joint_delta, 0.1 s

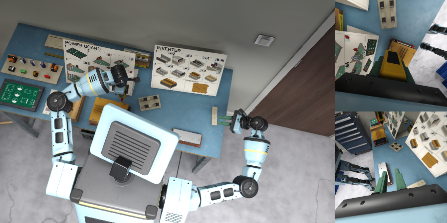R joints 82 70 -47 77 -49 90 -75, 501 -406 260, 11 81 -57, 99 -12 1, 21. L joints 119 27 -85 84 -85 100 -27, 545 142 252, 0 2 -100, -100 -10 0, 42. Torso joints 450. Base. Camera -60 -144 1738, 35 1 -94, 20 -98 6

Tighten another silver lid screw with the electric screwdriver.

L496502499504497497502490
